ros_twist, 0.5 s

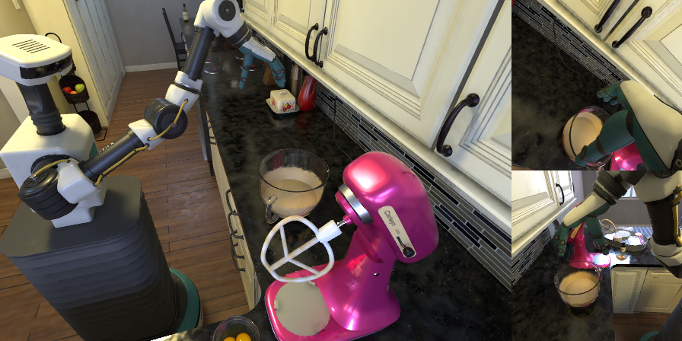R 610 -10 420, 0 0 -100, 100 0 0, 96, tips 15 -12 123, 21 106 124, 4 106 125, -13 107 122, -28 104 102. Camera 381 -794 730, 21 76 -62, 96 -27 0

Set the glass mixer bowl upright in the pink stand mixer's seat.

twist: {linear: {x: 0.000, y: 0.001, z: 0.001}, angular: {x: 0.00, y: 0.00, z: 0.00}}
gripper: {position: 0.075}
thumb: {thumb_x: 0.119, thumb_y: 0.116, thumb_z: -0.025}
index: {index_x: 0.006, index_y: 0.051, index_z: -0.028}
middle: {middle_x: 0.000, middle_y: 0.044, middle_z: -0.010}
ring: {ring_x: -0.002, ring_y: 0.026, ring_z: -0.010}
little: {little_x: -0.006, little_y: 0.008, little_z: -0.006}
